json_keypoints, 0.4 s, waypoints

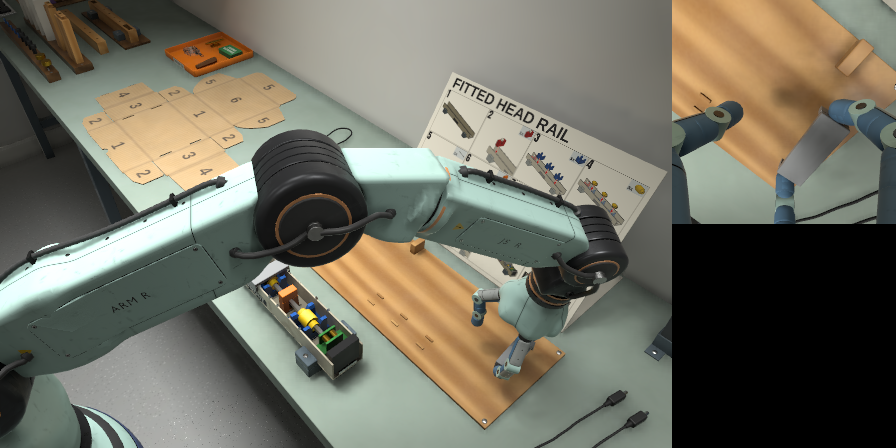R 493 -372 55, 3 23 -97, -12 -96 -24, 79, tips 0 -46 146, 42 25 147, -42 25 147. Base. Camera -44 -484 752, 57 46 -67, 61 -79 -2
{"arm": {"points": [489.8, -400.2, 171.2, 499.1, -324.1, 66.3, 487.5, -420.0, 42.8], "thumb": [0.0, -45.6, 146.4], "index": [41.9, 25.0, 147.0], "middle": [-41.7, 25.3, 146.8]}, "base": [0.0, 0.0, 0.000]}

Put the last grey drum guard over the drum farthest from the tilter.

{"arm": {"points": [490.1, -400.5, 172.7, 498.5, -331.9, 66.0, 488.7, -412.6, 46.2], "thumb": [0.0, -46.0, 147.0], "index": [34.8, 22.9, 146.0], "middle": [-35.7, 23.4, 145.9]}}
